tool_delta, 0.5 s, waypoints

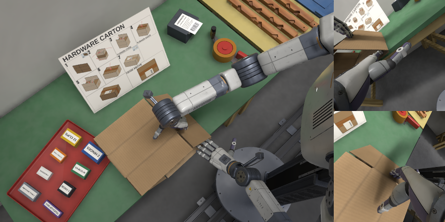R -6 1075 360, -32 91 -28, 68 42 60, 96, tips 15 -12 123, 22 106 124, 4 106 125, -12 107 122, -28 104 102. L 209 1259 293, -11 99 12, 66 16 -73, 75, tips 109 -59 60, 23 -143 97, 3 -155 99, -20 -145 98, -39 -125 84. Base. Camera 2030, 0 93 38, 100 0 0

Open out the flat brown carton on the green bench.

R501500501t500500500i500500501m500499499r500500500l500500500 L501509511492500501487t500500500i510504505m507513512r504500498l500500499 B500500500
